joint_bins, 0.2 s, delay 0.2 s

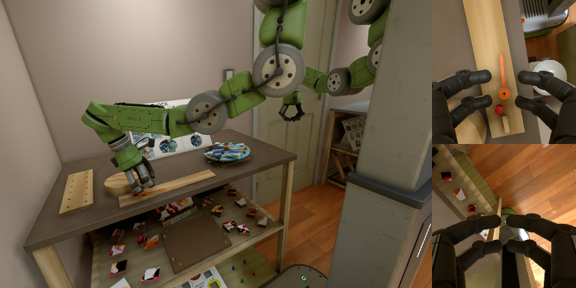R joints 18 -30 84 51 131 132 -122, 438 -314 951, 0 0 -100, -57 -82 0, 5, tips 18 -11 131, 18 10 131, -18 11 131, -18 -11 130. L joints 48 0 49 46 70 -148 0, 368 457 880, -8 -33 -94, -97 24 0, 30, tips 19 23 130, 18 -23 131, -18 -23 131, -18 23 131. Torso joints 790. Base. Camera -230 537 1211, 81 -47 -34, -51 -86 -5

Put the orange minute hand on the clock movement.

128 128 128 128 128 128 128 11 128 128 128 128 128 128 128 128 128 128 128 128 128 132 119 130 121 136 121 60 128 128 128 128 128 128 128 128 128 128 128 128 128 128 128 128
